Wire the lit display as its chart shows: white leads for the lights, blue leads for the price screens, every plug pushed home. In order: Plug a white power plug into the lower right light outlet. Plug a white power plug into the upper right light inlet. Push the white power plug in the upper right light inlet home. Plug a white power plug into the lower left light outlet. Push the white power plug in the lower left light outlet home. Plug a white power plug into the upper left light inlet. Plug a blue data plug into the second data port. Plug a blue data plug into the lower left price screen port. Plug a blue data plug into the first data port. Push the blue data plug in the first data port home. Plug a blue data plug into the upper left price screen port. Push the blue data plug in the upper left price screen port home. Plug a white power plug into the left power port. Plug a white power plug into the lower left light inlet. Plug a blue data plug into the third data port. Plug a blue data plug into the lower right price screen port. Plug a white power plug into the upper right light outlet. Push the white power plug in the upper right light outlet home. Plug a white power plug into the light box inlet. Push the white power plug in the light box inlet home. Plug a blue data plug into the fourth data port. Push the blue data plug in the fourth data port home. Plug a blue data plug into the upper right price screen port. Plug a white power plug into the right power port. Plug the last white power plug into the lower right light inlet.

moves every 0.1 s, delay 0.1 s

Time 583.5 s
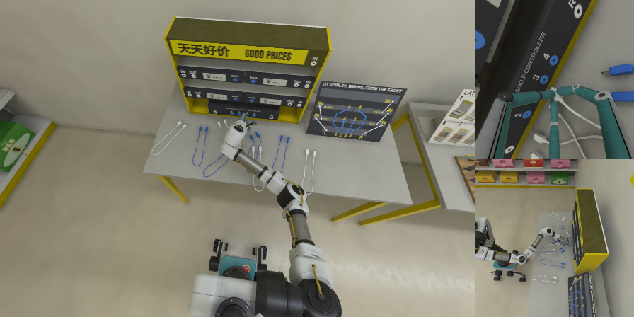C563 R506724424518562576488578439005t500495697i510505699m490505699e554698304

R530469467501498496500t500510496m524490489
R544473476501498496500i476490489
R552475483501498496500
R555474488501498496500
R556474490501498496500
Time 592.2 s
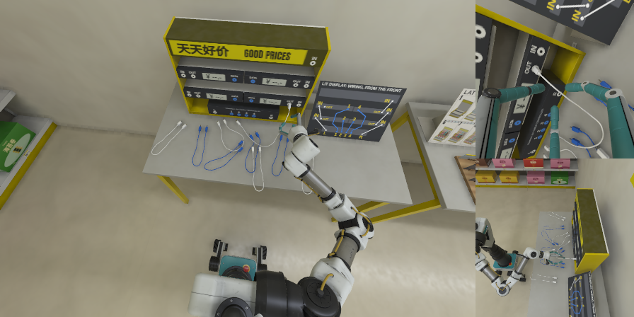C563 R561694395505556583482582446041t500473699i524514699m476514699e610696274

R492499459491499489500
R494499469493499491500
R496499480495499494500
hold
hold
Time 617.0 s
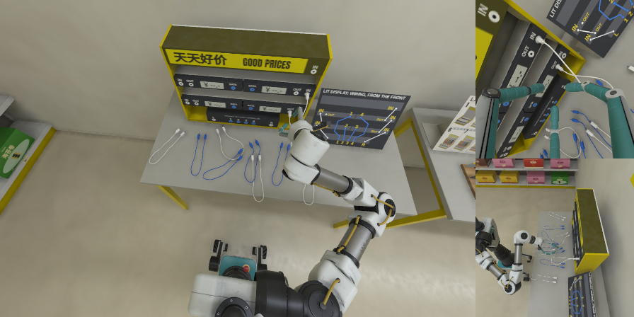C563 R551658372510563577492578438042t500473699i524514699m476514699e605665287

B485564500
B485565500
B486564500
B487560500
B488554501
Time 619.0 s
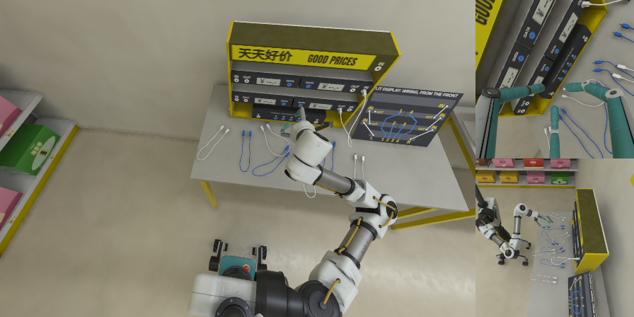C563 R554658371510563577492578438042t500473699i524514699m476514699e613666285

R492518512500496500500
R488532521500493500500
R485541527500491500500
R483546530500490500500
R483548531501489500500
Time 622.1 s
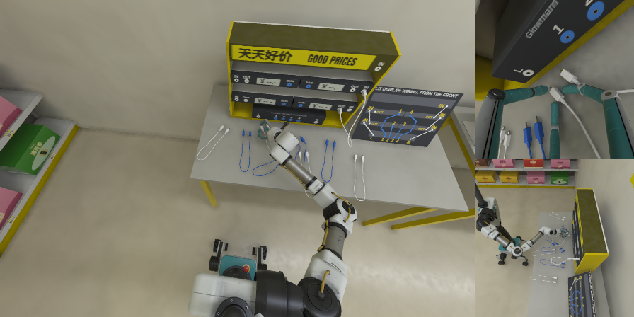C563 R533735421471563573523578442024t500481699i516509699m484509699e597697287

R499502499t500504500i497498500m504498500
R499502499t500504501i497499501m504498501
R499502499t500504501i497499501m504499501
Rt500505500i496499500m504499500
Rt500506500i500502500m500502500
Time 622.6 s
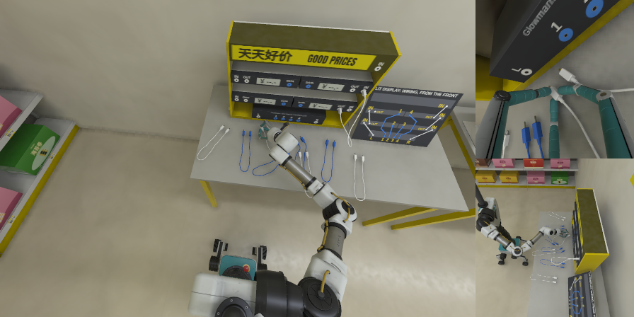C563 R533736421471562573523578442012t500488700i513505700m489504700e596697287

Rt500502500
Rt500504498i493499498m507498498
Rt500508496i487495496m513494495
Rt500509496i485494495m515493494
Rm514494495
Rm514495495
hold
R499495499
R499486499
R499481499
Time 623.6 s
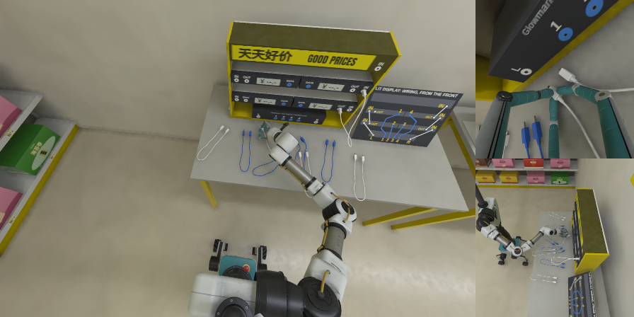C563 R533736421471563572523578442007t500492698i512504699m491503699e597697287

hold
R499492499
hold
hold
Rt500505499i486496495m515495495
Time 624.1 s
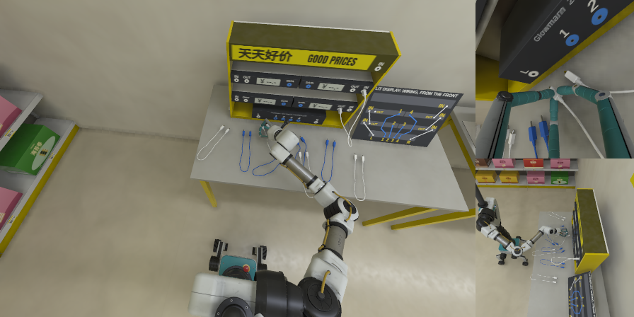C563 R533732421471563572523578442007t500493698i512504699m491504699e597695288

R499496499t500507498i482494494m517494493
R499488499500501500500t500512495i476490490m524490489
R498478496500503499500t500513495i475489489m525489488
R492467486501507498500
R483459475503512496500t500511496i474490489m525489489
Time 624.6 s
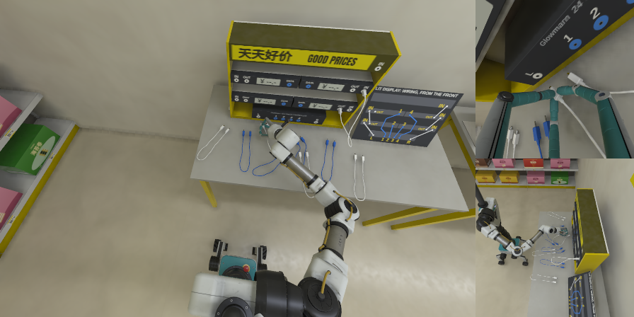C563 R532726419474563573522578441005t500495697i511504699m491504699e598694288

R469455476504515495500m526489489
R457454485504518495500
R448454496504518495500e446497536
R444455502504519495500
R444455508504519494500
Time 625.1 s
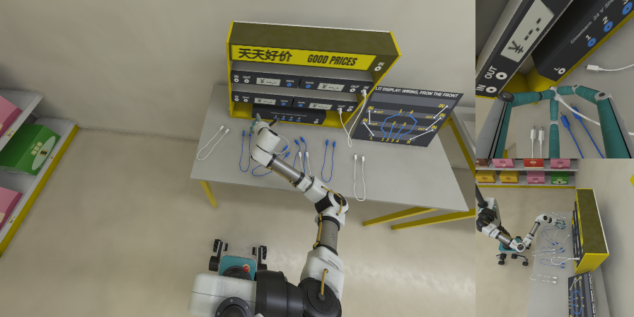C563 R517707415497560580513580441005t500495697i511504699m491504699e583693298

R448458514504519494500
R463468523503516495500t500510496i474491488m526490488
R479480529503511497500
R493491529502507498500
R499496523502504499500t500510497i475492490m526491489
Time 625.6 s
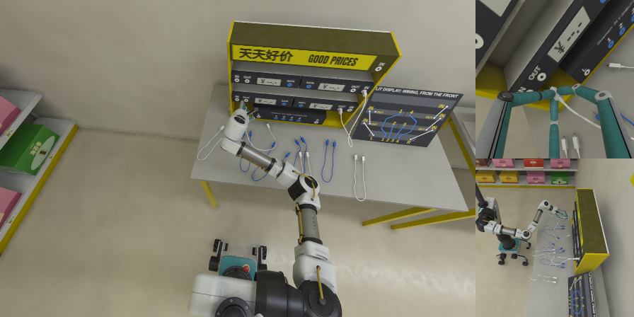C563 R506695424518556581506581442005t500495697i511504699m491504699e559683310

R501498514501502499500
hold
hold
R499498499i474492489
hold
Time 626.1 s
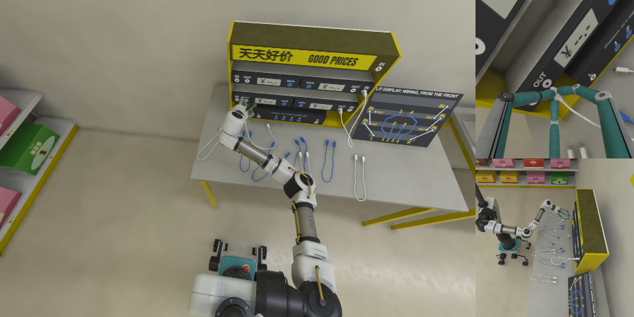C563 R506695428519555581506582443005t500495698i511505699m491504699e557682311

hold
R498500502502500500500
R498501506504501499500t500509497m527492488
R498501508
R499500508
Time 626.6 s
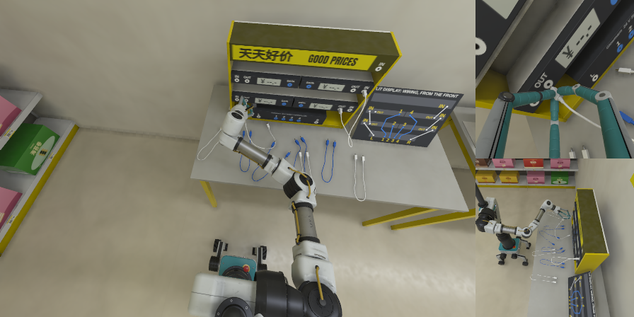C563 R506695430520553582506583445005t500495698i511505699m491505699e556682311

R499498506t500508497i473493489
R500498505
R500498504
R500499503
Rt500507498
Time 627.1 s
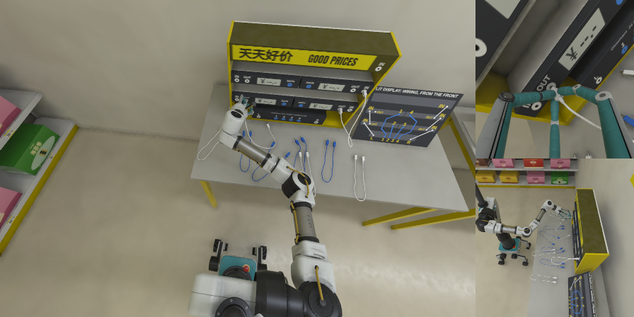C563 R506695432521552583506584446005t500496697i511506699m491505699e554681311

R500499502
Rt500506498
hold
Ri473491488m528491488
hold
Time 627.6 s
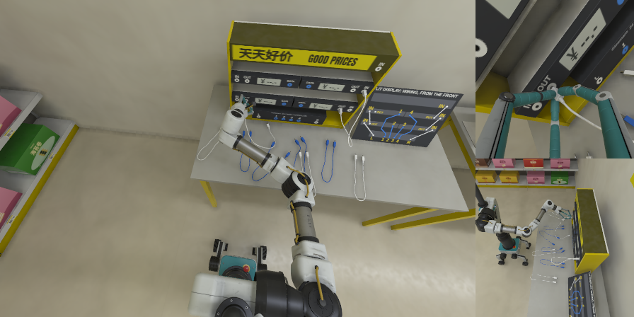C563 R506695432521552583506584446005t500496698i511506699m491506699e554681311

R501499502501500503500t500513495i462486481m538485480
R502499504502500509500t500514494i460484479m540484478
R504499505502500514500t500514494
R505499506502500517500i462486481m538485480
R506499507502500518500t500512495
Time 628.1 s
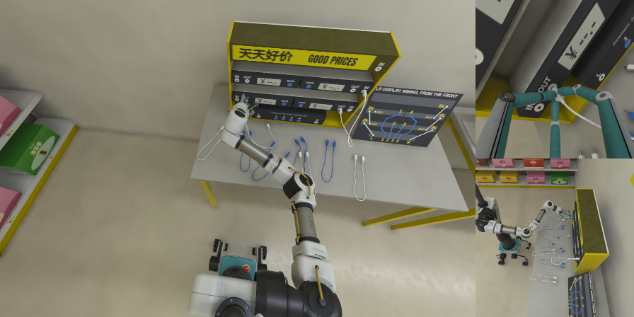C563 R506695434514553584495585447004t500498697i511506699m492506699e557683311

R506500506503500518500m539485479
R506500506503500518500t500511496i461485480
R505501505503500518500
R505501505503500515500t500510496
R503501504502500512500
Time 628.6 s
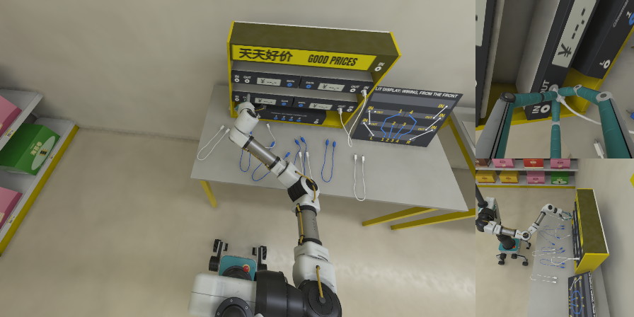C563 R507695434500552585473582450004t500499696i511507699m492507699e563689308

Rt500509497i461485480
R501500504501500504500
hold
hold
Rt500509497i460486480
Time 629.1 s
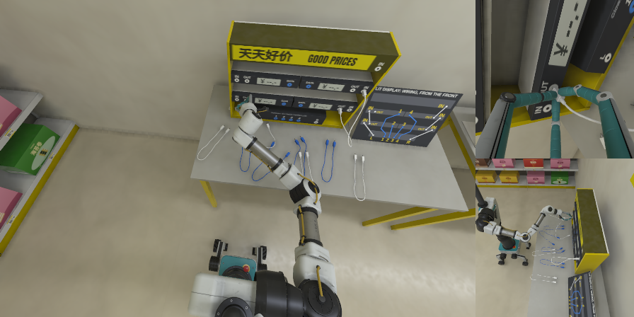C563 R507695434496551586468581450004t500499697i511507698m492507699e564690307

hold
R500501504m540484478
R499501501t500508497
R499501497
R499501497
hold
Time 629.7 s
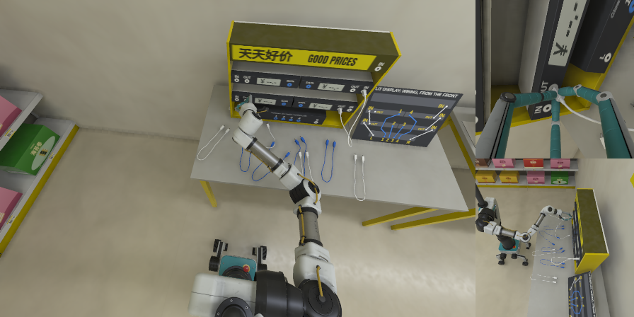C563 R507695433496551586468581451004t500498697i511507699m492506699e564691306

hold
hold
Rt500507498i470488486m531487485
Rt500502499i489497496m511496496
Rt500500499i500501500m500501500
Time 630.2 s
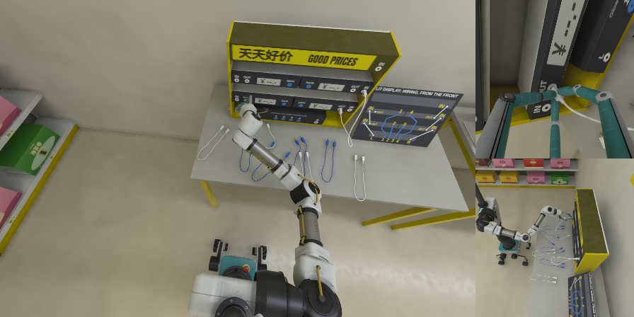C563 R507695433496551586468581451005t500496698i511506699m491506699e564691306

Rt500499500i501501500m499501500
Rt500498500i501501500m499501500
Rt500497501i501501500m499501500
Rt500492501i504503500m496502500
R498499499t500488501i507504500m494503500
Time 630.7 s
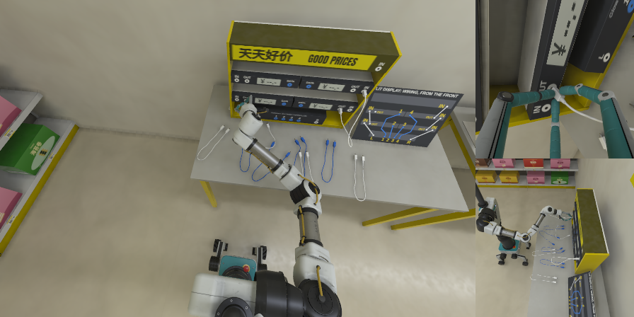C563 R507695433496551586468581451014t500492698i515509699m488509700e564691306

Rt500490501i505503500m495502500
Rt500494501i501500500
Ri498499501
Ri498498500
R499499498t500499500m500499500
R499500495498499500500
R498502492496498500500
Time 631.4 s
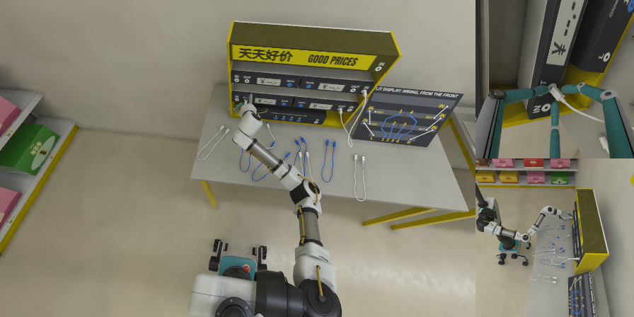C563 R507695433496551586468581451027t500480699i518510699m483510700e564691306

R498503489494497501500
R498504489494497501500
R499503492
R499502495497499500500
hold
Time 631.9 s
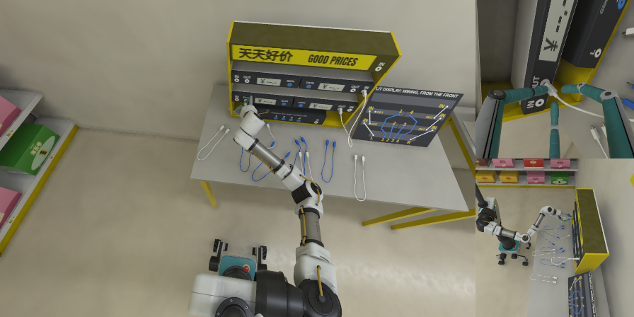C563 R506697429493557582469577444027t500480699i518510699m483510700e566691305

hold
R498499499500500500500
hold
Ri492496501m509495500
R499499499
Ri492496500m507496500
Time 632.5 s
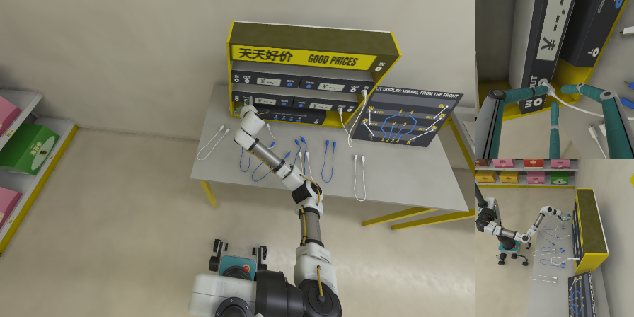C563 R506698429493557582469576443020t500480699i513508700m488507700e566691305

hold
hold
hold
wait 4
R499496500
R499493500
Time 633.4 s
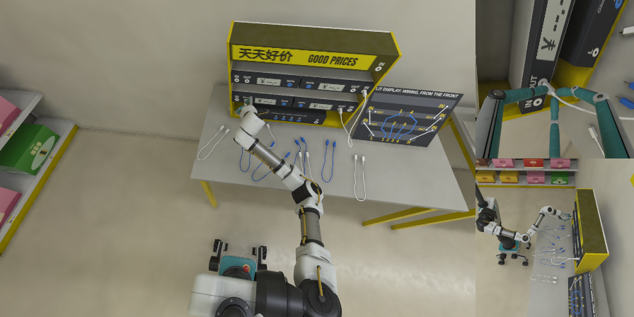C563 R506698429493557582469576443013t500480699i508505700m492504700e566691305

R499493500
Ri499499500
Ri499498499
Ri498498499
Ri498498499
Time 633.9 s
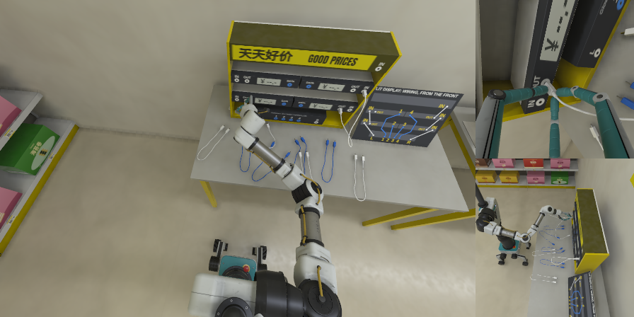C563 R506696429493558581469576443012t500480699i508504699m492504700e566690306

hold
Rt500502500i498499500m503498499
R499499500t500505500i496498500m505497499
R499500500
Rt500501500i501500500m501500500
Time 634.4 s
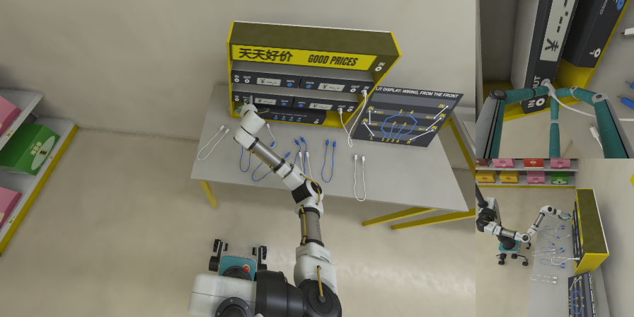C563 R506696429493557582469576443008t500483700i506504700m493504700e566690306

Rt500504499i493495497m507496497
Rt500509497i486491494m514491494
Rt500513495i481488491m518489491
Rt500514495m518489491
hold
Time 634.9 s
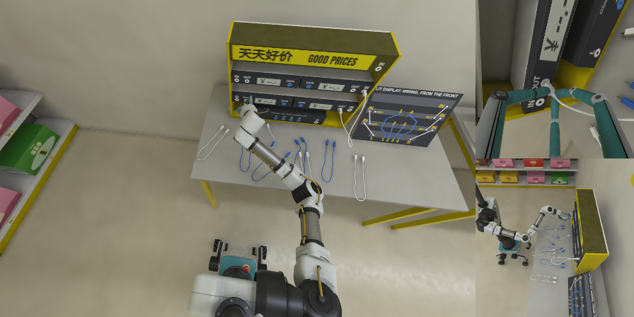C563 R506696429493557582469576443005t500485698i505504699m495504699e566690306

Ri483489492
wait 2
R500500501
R501500503500500499500
R501500505500500496500
R501499507499500492500
R501499508499500490500
R501498510499500488500
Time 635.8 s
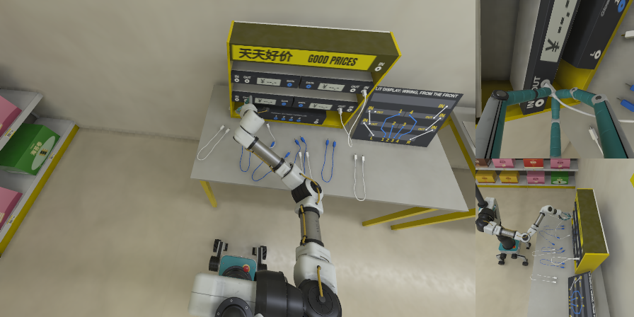C563 R507697430495558581473577443005t500487698i504506699m495506699e564688308

R501498510499501488500
R500498509499501488500
R500498508499501488500
R499499505499500488500
R500499505499500488500
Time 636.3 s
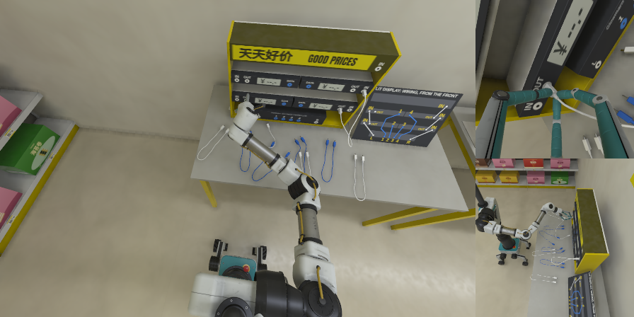C563 R507697432506560580486580441006t500489697i504507699m495507699e560683311

R500500505499500488500
R500500505
R500500505500501495500
hold
hold
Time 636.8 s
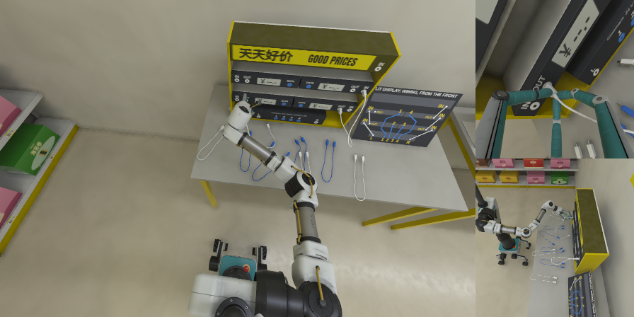C563 R507697432513560579496580440006t500489697i504508699m495507699e557680312

hold
R501500503t500507498i487487493m514487493
R501500502t500498500i500494497m501495497
R501500501t500488502i515503500m487503500
R500499498t500485502i520506501m482507501
R499497491t500487502i520508502m481507502
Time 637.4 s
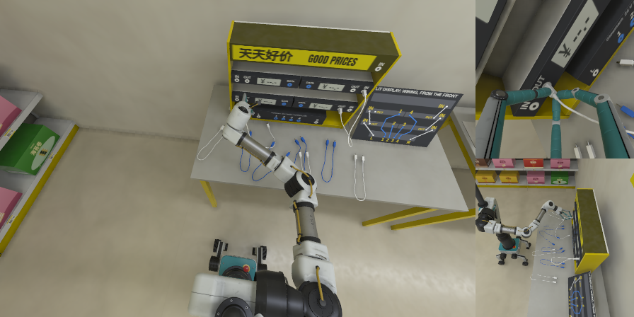C563 R507697432513560579496580440020t500480699i512508699m488509698e557681311

R497494481t500495501i508504501m490504501
R496487469500499500500i501501500m498501500
R497483461499497500500t500501500
R508490458499494501500m502500500
R523503460499492501500
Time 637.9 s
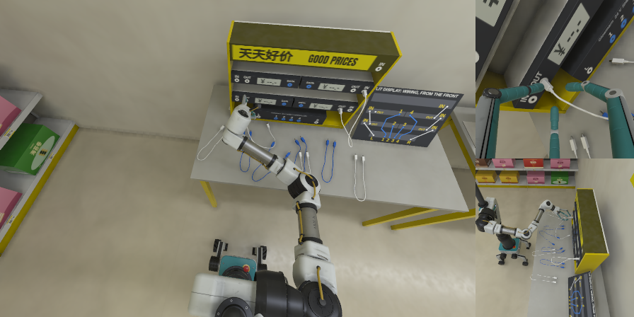C563 R507693421512560579497580440043t500472700i524514700m475514700e565683309

R538520471499490501500
R545530483498489501500
R548537491498489502500
R549539494498489502500e550520464
R549540496499490502500
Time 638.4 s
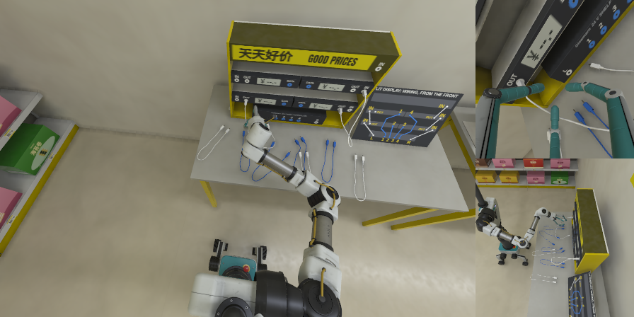C563 R522703412499562579504579438042t500473700i524514700m477514700e588692296

R548541499499490501500
R542542509499491501500
R534542519499491501500
R522537526
R513531528500496501500
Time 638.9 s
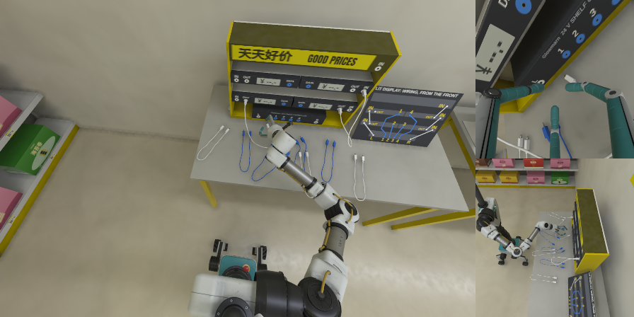C563 R539722416487563577511578438042t500473700i524514700m477514700e598696286

R505521524
R502514518500498500500
R501507510
hold
R499500500
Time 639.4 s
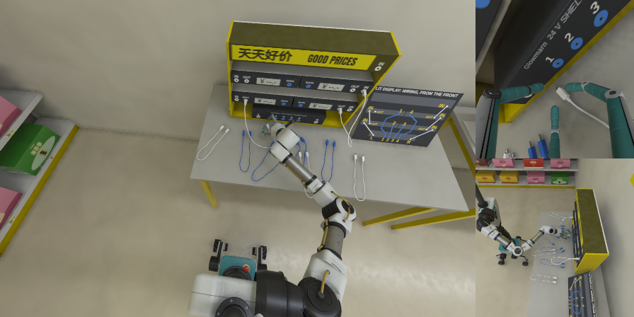C563 R542730424484563576513578438042t500473700i524514700m477514700e595696288

hold
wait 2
R499505499t500504500i497498500m503498500
R499511500t500506500i495497500m505497500
R498514500t500506500i495497500
R499511500t500506500i495497500m505497500
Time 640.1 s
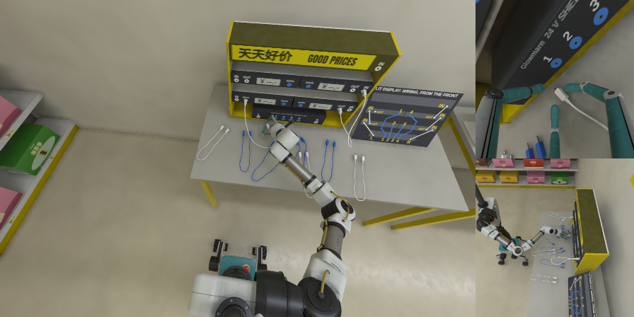C563 R542732424484563576513578438033t500478700i520512700m480512700e595698288

R499507499t500506500i495497500m504497500
R499504499501501500500t500506500i495497500m505497500
R499502499t500506500i495497500m505497500
R499502499t500506500i495498500m505498500
R499502499500500500500t500506500i495498500m505498500
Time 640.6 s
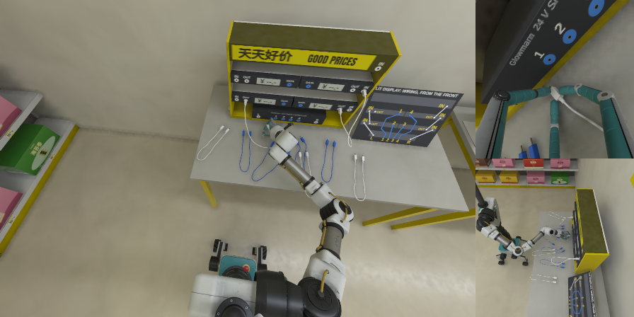C563 R542735424484563576513578439014t500488700i513506700m488506700e594699287

R499502499t500506500i499501500m501501500
R499502499t500502499i497500499m503500499
R499503499t500506497i491497497m508497497
Rt500509496i486494495m513494495
Rt500510496m513494495
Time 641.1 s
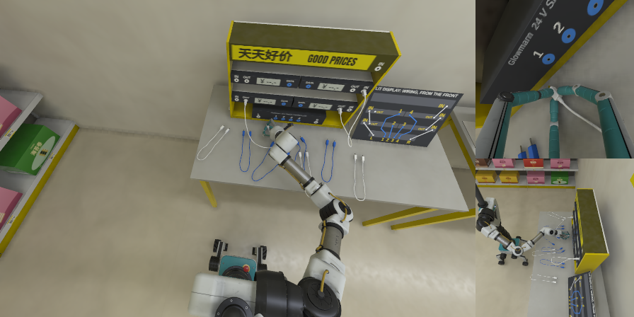C563 R542736425484562577512578439009t500492699i511505699m489505699e594699288

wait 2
R499492499
R499484499
R499483499
R499487499t500506498i486494494m514495495
hold
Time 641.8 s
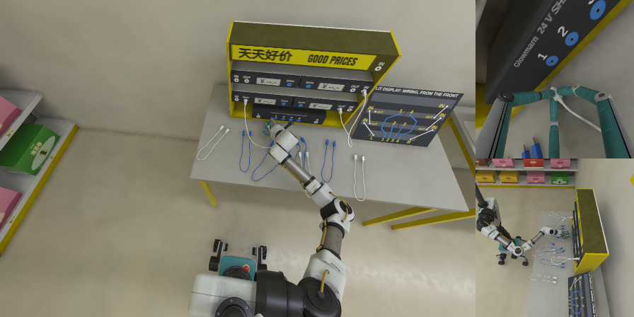C563 R542732424484563576512578439006t500494698i511505699m490505699e595697288

hold
Ri486495495
hold
R499493499t500510497i479491492m520492492
R499484499500501499500t500513495i476489489m524490490
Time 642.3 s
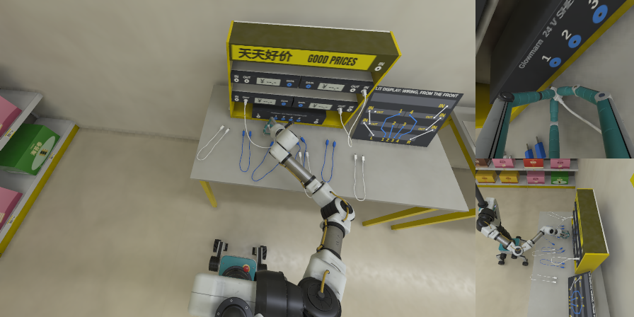C563 R542732424484563576513578439006t500494698i511505699m490505699e595697288

R497474490501503499500t500513495i475489489m524489489
R494468475501504498500m525489489e508500494
R486464465502506497500e507502493
R476460466502506497500i475489488m525490489e499500501
R466455477502507497500
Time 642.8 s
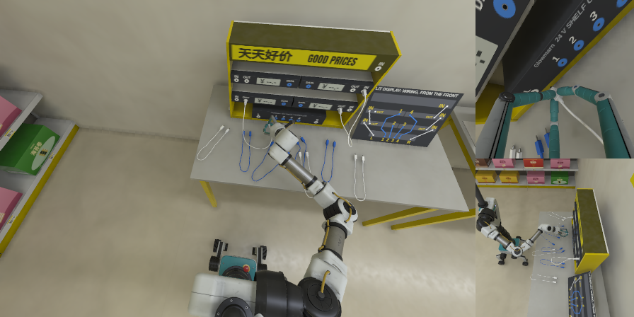C563 R539720417490562578511579439005t500496698i510505699m490505699e597696287

R459452489501506497500
R456451498501506497500
R456450502501506497500
R456451503502506497500t500511496i474490489m526490489
R455450503502506497500
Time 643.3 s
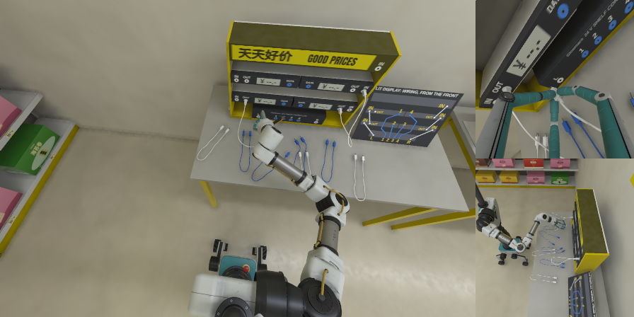C563 R524701414499560580509580440005t500496698i510505699m490505699e584689299

R455450503502506497500
R455449503502506497500
R456450503502506497500
R456450503502506497500
R457451507502506497500t500510496i474491489m526491489
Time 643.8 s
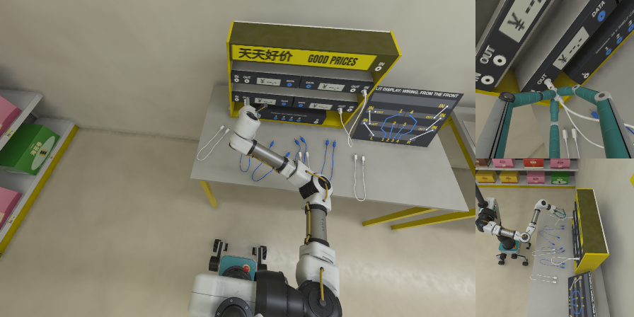C563 R506680416509558581507581442005t500496698i510505699m490505699e565676311

R458452512502506497500
R466460519502506497500
R478472527502505498500
R491485529501504498500
R499494526
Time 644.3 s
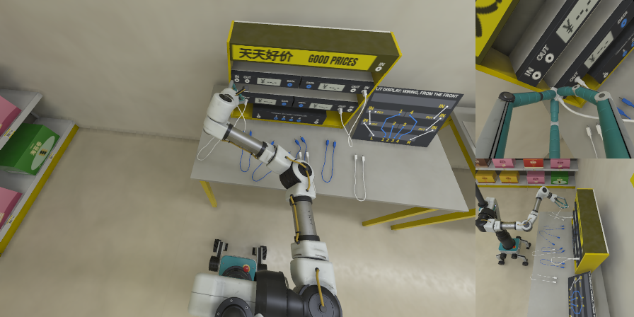C563 R493663423518556581505582443005t500496698i510505699m490505699e546661316

R501498518501501499500t500509497i474492489m526492489
R500498509
hold
hold
hold
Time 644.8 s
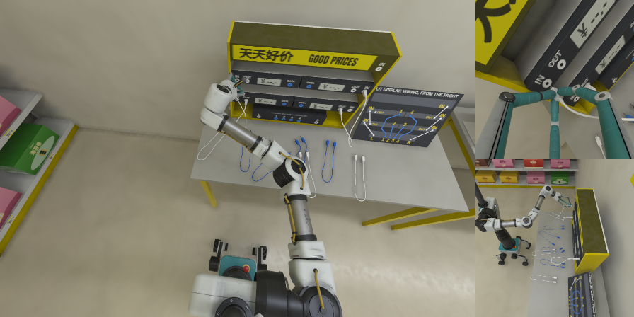C563 R494662429520555581505582443005t500496698i510506699m490506699e543659315

hold
hold
hold
Rt500508497i473492488
hold
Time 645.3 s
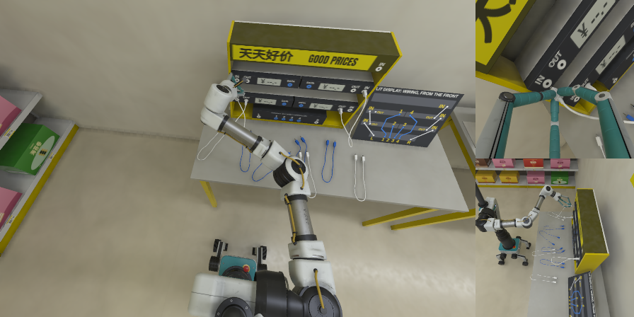C563 R494663429520555581505582443005t500496698i510506699m490506699e543659316

R499499501502499500500
R500500505504498500500
R501500507t500507498m527493488
R500500507
R499499506
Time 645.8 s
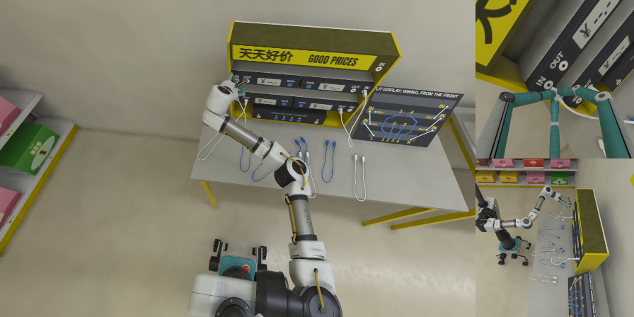C563 R494663432518552583506584446005t500496698i510506699m490506699e544660315

R498498505
R500498504501500500500i472492488
R501499503
Rt500506498
R500500502
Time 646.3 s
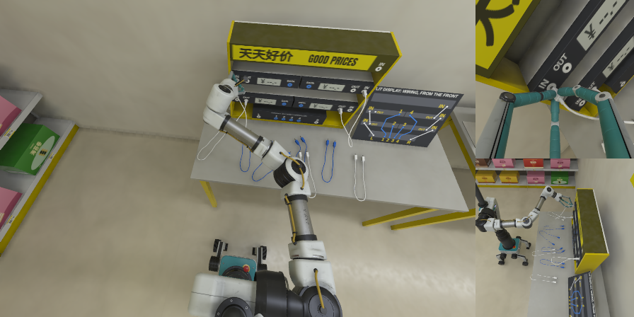C563 R494662434518552584506584447005t500497698i510506699m490507699e543660316

hold
Rm528492488
hold
hold
R502499503501500505500t500509497i466488483m534488484
R504499505501500511500t500513494i460484478m540485479
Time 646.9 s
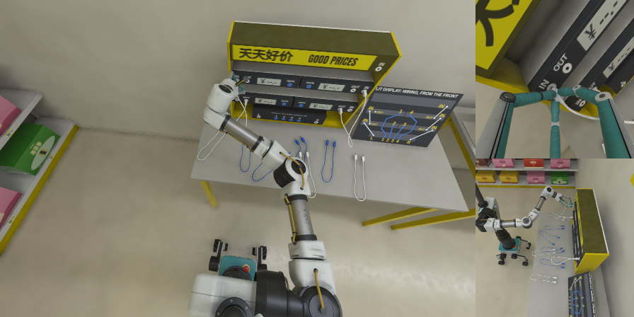C563 R494662434517552584505585447005t500497698i510507699m490507699e544660316

R506500507502500516500t500514494i459484477m541484478
R506500508502500518500t500513495i461486480m539486480
R506501507503500518500t500512496
R506501507503500518500
R506502506503500518500t500510496
